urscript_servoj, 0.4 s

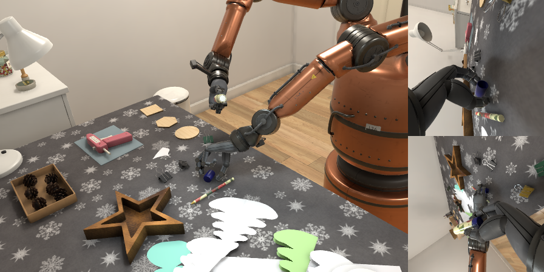R joints 36 55 15 88 70 49 19, 604 -188 192, 41 84 36, 40 19 -90, 17, tips 13 23 105, 20 53 105, 5 53 105, -8 36 47. L joints -18 93 -9 43 -55 -8 1, 707 -121 17, 54 8 -84, -45 87 -21, 38, tips 13 -14 104, 20 -65 105, 5 -65 105, -9 -34 55. Torso joints 99. Camera 1171 568 642, -47 -71 -51, -80 60 -10
servoj([0.6269, 0.9571, 0.2612, 1.5327, 1.2291, 0.8566, 0.3377]) # right
rq_move(200) # right
set_thumb([0.013, 0.023, 0.105]) # right
set_index([0.020, 0.053, 0.105]) # right
set_middle([0.005, 0.053, 0.105]) # right
set_ring([-0.008, 0.036, 0.047]) # right
servoj([-0.3106, 1.6271, -0.1549, 0.7428, -0.9607, -0.1331, 0.0209]) # left
rq_move(134) # left
set_thumb([0.013, -0.014, 0.104]) # left
set_index([0.020, -0.065, 0.105]) # left
set_middle([0.005, -0.065, 0.105]) # left
set_ring([-0.009, -0.034, 0.055]) # left
set_torso([0.099])

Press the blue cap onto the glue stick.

rq_move(247) # right
set_thumb([0.015, 0.039, 0.100]) # right
set_index([0.018, 0.044, 0.102]) # right
set_middle([0.005, 0.045, 0.102]) # right
set_ring([-0.008, 0.037, 0.047]) # right
servoj([-0.3104, 1.6279, -0.1555, 0.7424, -0.9598, -0.1344, 0.0207]) # left
rq_move(165) # left
set_thumb([0.012, -0.020, 0.104]) # left
set_index([0.020, -0.060, 0.105]) # left
set_middle([0.005, -0.059, 0.105]) # left
